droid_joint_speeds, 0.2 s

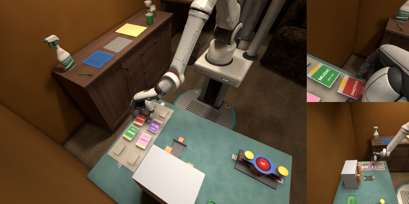R joints 8 31 120 85 -32 3, 659 -170 27, 42 8 -90, 20 -98 1, 41, tips 21 24 177, 21 109 178, 9 62 105, -14 57 93, -30 55 85. Torso joints 522. Base. Camera 939 200 719, -46 -43 -78, -61 79 -7

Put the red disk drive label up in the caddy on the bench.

[0.00, 0.06, -0.01, -0.07, -0.01, 0.09, 0.71, 0.000, 0.000, 0.000, 0.000, 0.000, 0.000, 0.000, 0.000, 0.000, 0.000, 0.000, 0.000, 0.000, 0.000, 0.000, 0.000, 0.000, 0.000, 0.00]
